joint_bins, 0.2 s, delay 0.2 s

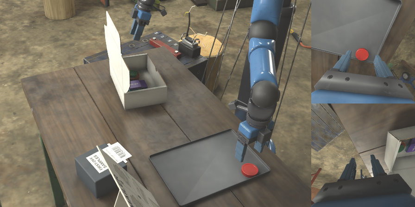R joints -8 -10 111 -3 -83 9, 438 -173 114, 31 0 -95, 1 100 0, 44. L joints 62 10 83 1 -94 43, 279 581 75, 1 -1 -100, -97 -24 0, 68. Torso joints 804. Base. Camera 826 1276 904, -25 -75 -62, -95 30 3

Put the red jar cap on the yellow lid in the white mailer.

127 128 128 127 128 129 120 128 129 126 128 129 128 185 128 128 128 128
